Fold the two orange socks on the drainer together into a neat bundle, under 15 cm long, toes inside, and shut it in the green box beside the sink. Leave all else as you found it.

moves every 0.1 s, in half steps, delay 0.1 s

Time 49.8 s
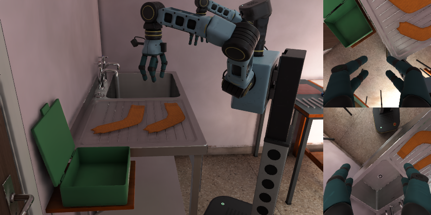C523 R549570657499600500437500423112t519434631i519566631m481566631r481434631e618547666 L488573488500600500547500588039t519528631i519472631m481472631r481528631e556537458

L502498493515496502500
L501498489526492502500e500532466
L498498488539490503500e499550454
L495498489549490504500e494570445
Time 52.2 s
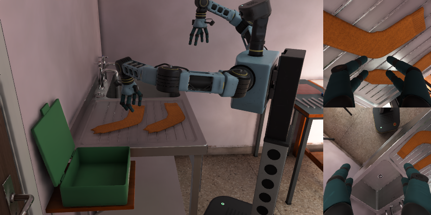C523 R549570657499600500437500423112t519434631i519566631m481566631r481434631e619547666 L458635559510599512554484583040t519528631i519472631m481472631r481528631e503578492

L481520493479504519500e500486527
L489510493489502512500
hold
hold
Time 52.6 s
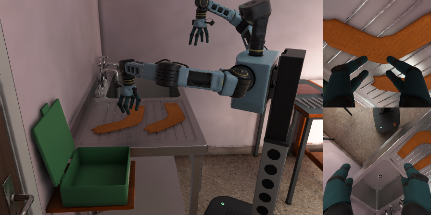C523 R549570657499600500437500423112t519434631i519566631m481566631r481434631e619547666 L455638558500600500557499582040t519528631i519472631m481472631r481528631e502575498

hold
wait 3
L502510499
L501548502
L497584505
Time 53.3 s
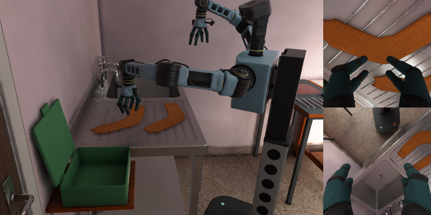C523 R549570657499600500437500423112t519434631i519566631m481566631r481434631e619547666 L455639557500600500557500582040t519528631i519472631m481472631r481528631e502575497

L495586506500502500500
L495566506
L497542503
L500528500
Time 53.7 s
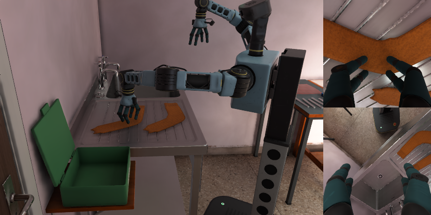C523 R549570657499600500437500423112t519434631i519566631m481566631r481434631e619547666 L454652559501600500558500582040t519528631i519472631m481472631r481528631e501581501

L502516499
L504512499
hold
L501512497t500501501r500501501
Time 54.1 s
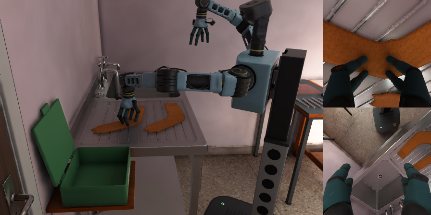C523 R550570657499600500437499423112t519434631i519566631m481566631r481434631e619547666 L454655559500600500558500582039t519527631i519471631m481472631r481528630e501582501

Li500501501m500501501
Lt500502501
hold
Lt500496500i500505500m500505500r500496500
L501510497t500495500
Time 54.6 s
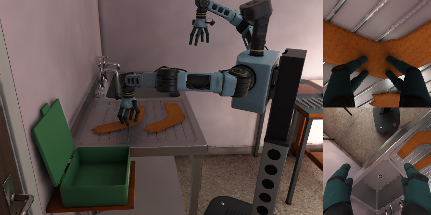C523 R549570657499600500437499423112t519434631i519566631m481566631r481434631e619547666 L454655559500600500558500582039t519527631i519472631m481472631r481528631e501582501

L501506496i500505500m500505500
Lt500495500i500505500m500505500r500496500
L500504494t500495500i500505500m500505500r500496500
Lt500495500i500505500m500505500r500496500
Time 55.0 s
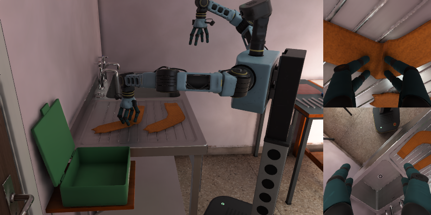C523 R549570657499600500437499423112t519434631i519566631m481566631r481434631e619547666 L453655559500600500558500582029t519522631i519477631m481477631r481524631e501582501

L501504496t500495500i500505500m500504500r500496500
R501498497 L501502496t500495500i500504500m500504500r500496500
L501504496t500496500i500504500m500504500
L500504494t500496500i500504500m500504500r500496500
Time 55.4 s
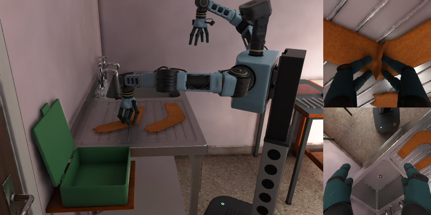C523 R549570657499600500437499423112t519434631i519566631m481566631r481434631e619547666 L453655558500600500558500581018t519516631i519482631m481482631r481519630e501582501

Lt500496500i500504500m500504500
L500502494t500496500i500504500m500504500r500497500
Lt500496501i500504501m500504501r500497501
L501504496t500496501i500504501m500501501r500497501
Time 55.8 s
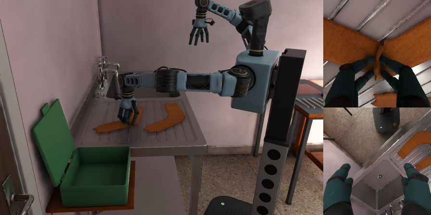C523 R549570657499600500437499423112t519434631i519566631m481566631r481434631e619547666 L453655558500600500558500581009t519511631i519486631m481486631r481516630e501582500

L501504497t500496500i500504500m500498500r500497500
Lt500494500i500505500r500496500
L501504497t500494500i500506500r500495500
hold
Lt500499499i500501499r500496500
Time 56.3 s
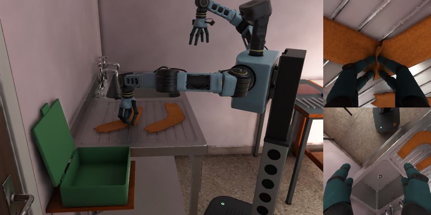C523 R549570657499600500437499423112t519434631i519566631m481566631r481434631e619547666 L453654558500600500558500581001t519507632i519489632m481485631r481511631e501582500

Lr500495500
hold
Lt500499499r500496500
Lr500496500
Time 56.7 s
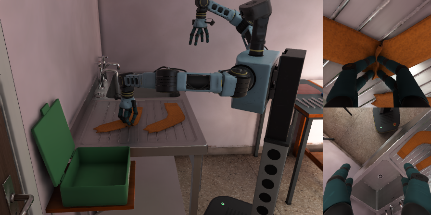C523 R549570657499600500437499423112t519434631i519566631m481566631r481434631e619547666 L453654558500600500558500581002t519507631i519489631m481485631r481507631e501582500

Li500501500r500496500
Lr500496500
Lt500494497i500509496m500509497r500492496
Lt500485492i500522489m500522490r500481488
Lt500478487i500532479m500533481r500471478
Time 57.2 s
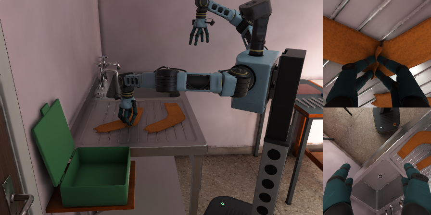C523 R549570657499600500437499423112t519434631i519566631m481566631r481434631e619547666 L453655558500600500558500581001t519507631i519489631m481485631r481502631e501582501

Lt500478487i500533479m500533481r500471478
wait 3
L498474501
L494446502
L491412505
L491392505
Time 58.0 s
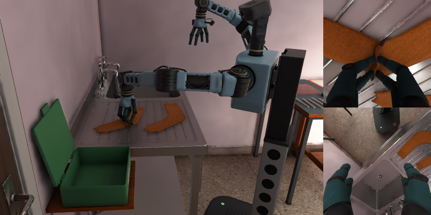C523 R549570657499600500437500423112t519434631i519566631m481566631r481434631e619547666 L452651558500600500558500581000t519507631i519490630m481486630r481502630e501581501

L491380505
L494378502
L506382486496498501500
L519388467494494502500
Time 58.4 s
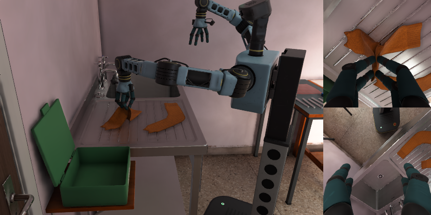C523 R549570657499600500437500423112t519434631i519566631m481566631r481434631e619547666 L450631559500600500558500581000t519507631i519490630m481486630r481502630e502574502

L537404445492492502500
L553420427492492502500
L562434416491492505500e526468415
L567444410489490504500
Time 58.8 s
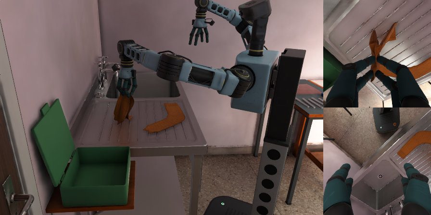C523 R549570657499600500437499423112t519434631i519566631m481566631r481434631e619547666 L455614551498600497555504584000t519507631i519490630m481486630r481502630e505566493

L570448409489490504500
L570450409489490504500
L570450409490490503500
L570450407490488503500
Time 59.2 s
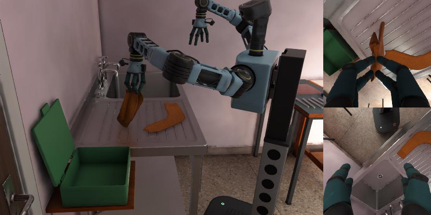C523 R549570657499600500437499423112t519434631i519566631m481566631r481434631e619547666 L467604535494599491550511586000t518507631i519490631m481486630r481502630e511563477

L568452408488488502500
L566458417488490502500
L563482445487492504500e528506462
L556512479485494505500
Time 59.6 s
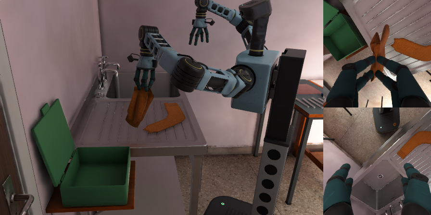C523 R549570656499600500437499423112t519434631i519566631m481566631r481434631e619547666 L478595519492599485544517588000t518506631i519490631m481486630r481502630e518565464

L545540511483496505500
L533556534485498505500
L529564547487498504500
L529566554489500504500
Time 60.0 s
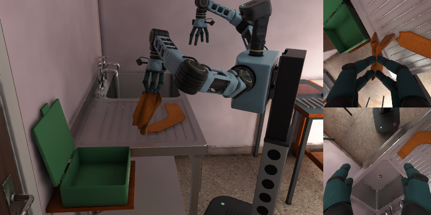C523 R549570656499600500437500423112t519434631i519566631m481566631r481434631e618547666 L486600519489596476540527588000t518506631i519490631m481486630r481502630e519566463

L533566559490500503500
L534568563493500504500e470484558
L533568565493500504500
L533570567493500504500
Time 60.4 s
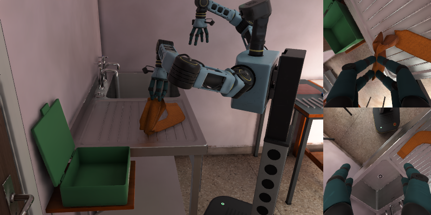C523 R549570656499600500437500423112t519434631i519566631m481566631r481434631e619547666 L491612529486594469539534585000t518506631i519490631m481486630r481502630e514564471

L533570567493500504500
L533568567493500504500
L532566563493500504500
L531562560495500504500
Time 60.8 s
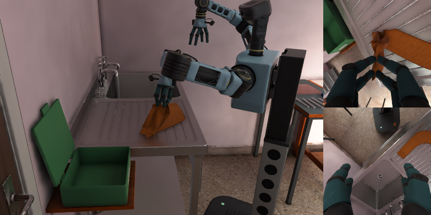C523 R549570657499600500437500423112t519434631i519566631m481566631r481434631e619546666 L496624541484592464538540583000t518506631i519490631m481486630r481502630e508563485

L530560558495500504500
L530558556495500504500
L528556556493500504500
L528556556493500504500e497518591
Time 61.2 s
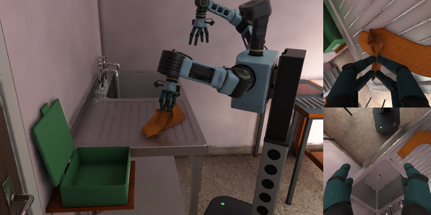C523 R549570657499600500437500423112t519434631i519566631m481566631r481434631e619546666 L502635551482589459537545581000t518506631i519490631m481486630r481502630e504565500

L527556554493502504500
L527556552493502504500
L524546545495500504500
L519536534497500503500
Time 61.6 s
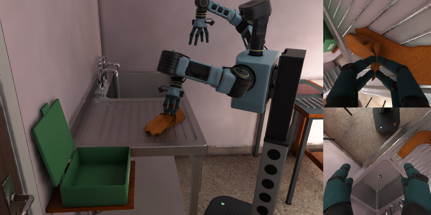C523 R549570657499600500437500423112t519434631i519566631m481566631r481434631e619547666 L506645561480586454537550578000t518506630i519490631m481486630r481502630e504569516

L512520519
hold
hold
hold
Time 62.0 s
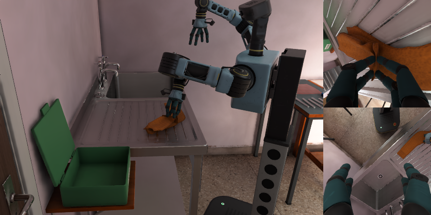C523 R549570657499600500437499423112t519434631i519566631m481566631r481434631e619547666 L508650566479585452536552577000t518506630i519490631m481486630r481502630e505572524

hold
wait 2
L499500496
hold
L499500496
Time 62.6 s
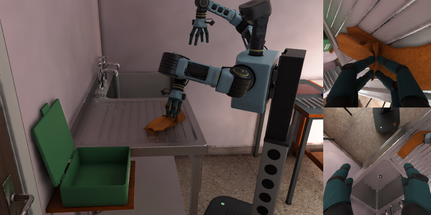C523 R549570657499600500437499423112t519434631i519566631m481566631r481434631e619547666 L508650566479585453536552578000t518506630i519490631m481486630r481502630e505572523

hold
hold
L492482481502504499500
L483464465504508499500
